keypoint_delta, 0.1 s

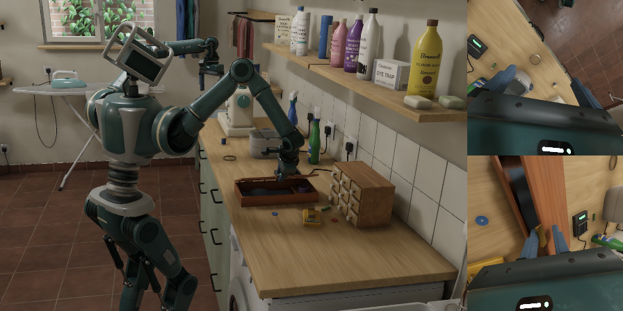R 192 654 1583, -11 83 54, -16 -55 82, 28. L -92 423 2028, 0 100 0, -76 0 65, 110. Base. Camera 774, 1 34 94, 100 -2 0

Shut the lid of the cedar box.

R504531483496492516497486512 L500500500 B500500500
